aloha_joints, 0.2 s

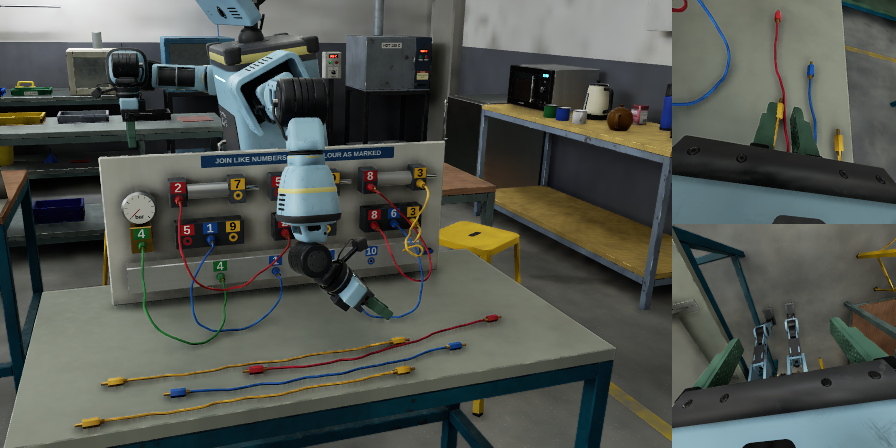R joints 97 35 -78 121 -85 100 -94, 346 -120 326, 0 0 -100, 0 -100 0, 110. L joints -20 102 -62 88 -76 53 -16, -113 681 84, -77 2 -63, 3 100 0, 18. Torso joints 515. Base. Camera 395 1833 671, -31 -90 -30, -95 32 1
[-0.341, 1.782, -1.082, 1.544, -1.332, 0.919, -0.271, 0.17, 1.696, 0.613, -1.368, 2.109, -1.480, 1.744, -1.639, 1.00, 0.515, 0.000, 0.000, 0.000]

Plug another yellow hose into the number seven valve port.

[-0.349, 1.729, -1.079, 1.500, -1.348, 0.914, -0.268, 0.17, 1.696, 0.612, -1.368, 2.110, -1.479, 1.744, -1.638, 1.00, 0.515, 0.000, 0.000, 0.000]
